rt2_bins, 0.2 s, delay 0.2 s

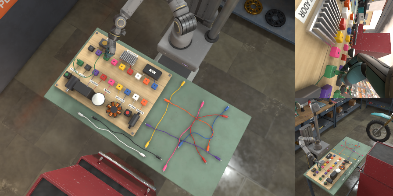R 402 -321 47, 49 -48 -73, 73 69 3, 1, tips 12 31 103, 13 50 105, 5 38 53. Base. Camera 728 174 1159, -20 -12 -97, -53 85 0

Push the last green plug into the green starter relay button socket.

0 128 128 128 128 128 100 253 128 128 128 128 128 128 128 128 128 128 128 128
